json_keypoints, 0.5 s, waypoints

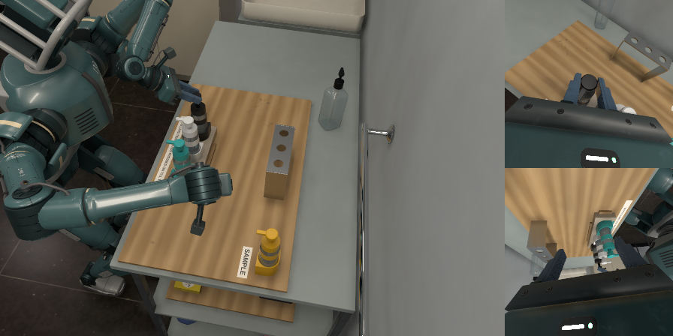R 494 -219 234, -18 55 -81, -95 -31 0, 90. L 378 120 204, 70 37 -61, 46 -89 0, 29. Base. Camera 681 -761 1004, -9 63 -78, 98 18 3
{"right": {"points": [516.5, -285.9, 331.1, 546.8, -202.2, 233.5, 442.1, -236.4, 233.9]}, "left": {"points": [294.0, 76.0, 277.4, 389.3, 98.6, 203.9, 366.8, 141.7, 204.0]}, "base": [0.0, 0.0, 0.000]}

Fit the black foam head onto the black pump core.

{"right": {"points": [516.3, -286.1, 331.0, 546.6, -202.4, 233.4, 441.9, -236.6, 233.8]}, "left": {"points": [294.0, 79.2, 258.2, 383.7, 112.3, 184.9, 374.4, 130.9, 184.9]}, "base": [0.1, -0.1, -0.001]}
